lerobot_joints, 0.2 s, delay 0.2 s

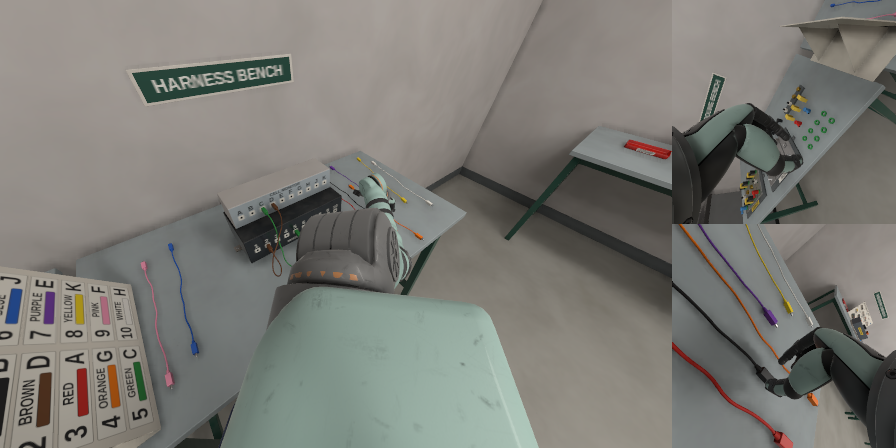R joints -21 29 75 75 25 -101 83, -123 -745 35, -12 12 -99, -69 -73 0, 15, tips 12 20 104, 13 59 105, 5 36 62. L joints 66 87 -51 105 112 -68 6, 499 325 353, 17 18 -97, -72 70 0, 15, tips 13 -20 104, 13 -59 105, 5 -36 62. Torso joints 359. Base. Head -83 45. Camera 15 -81 642, 6 -70 -71, -99 -12 3
{"right_j1.pos": -21.2, "right_j2.pos": 28.6, "right_j3.pos": 74.9, "right_j4.pos": 75.2, "right_j5.pos": 24.8, "right_j6.pos": -100.5, "right_j7.pos": 83.5, "right_grip.pos": 19, "right_thumb_x.pos": 12.5, "right_thumb_y.pos": 19.8, "right_thumb_z.pos": 104.5, "right_index_x.pos": 12.9, "right_index_y.pos": 58.6, "right_index_z.pos": 105.5, "right_middle_x.pos": 5.0, "right_middle_y.pos": 36.5, "right_middle_z.pos": 62.2, "left_j1.pos": 66.3, "left_j2.pos": 87.3, "left_j3.pos": -50.9, "left_j4.pos": 105.2, "left_j5.pos": 112.2, "left_j6.pos": -68.5, "left_j7.pos": 6.4, "left_grip.pos": 19, "left_thumb_x.pos": 13.4, "left_thumb_y.pos": -19.8, "left_thumb_z.pos": 103.9, "left_index_x.pos": 12.8, "left_index_y.pos": -58.6, "left_index_z.pos": 105.2, "left_middle_x.pos": 5.3, "left_middle_y.pos": -36.0, "left_middle_z.pos": 62.3, "t1.pos": 359.1, "forward.pos": 0.0, "left.pos": 0.0, "turn_left.pos": 0.0, "pan.pos": -83.1, "tilt.pos": 45.3}

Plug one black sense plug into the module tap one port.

{"right_j1.pos": -21.3, "right_j2.pos": 28.1, "right_j3.pos": 72.9, "right_j4.pos": 72.3, "right_j5.pos": 23.0, "right_j6.pos": -95.9, "right_j7.pos": 83.3, "right_grip.pos": 19, "right_thumb_x.pos": 12.5, "right_thumb_y.pos": 20.0, "right_thumb_z.pos": 104.4, "right_index_x.pos": 12.5, "right_index_y.pos": 58.8, "right_index_z.pos": 105.3, "right_middle_x.pos": 5.0, "right_middle_y.pos": 36.4, "right_middle_z.pos": 62.2, "left_j1.pos": 66.2, "left_j2.pos": 87.3, "left_j3.pos": -50.9, "left_j4.pos": 105.2, "left_j5.pos": 112.2, "left_j6.pos": -68.5, "left_j7.pos": 6.4, "left_grip.pos": 19, "left_thumb_x.pos": 12.9, "left_thumb_y.pos": -19.2, "left_thumb_z.pos": 104.6, "left_index_x.pos": 13.3, "left_index_y.pos": -58.2, "left_index_z.pos": 105.4, "left_middle_x.pos": 5.3, "left_middle_y.pos": -36.6, "left_middle_z.pos": 62.1, "t1.pos": 359.1, "forward.pos": 0.0, "left.pos": 0.1, "turn_left.pos": 0.0, "pan.pos": -83.1, "tilt.pos": 45.3}
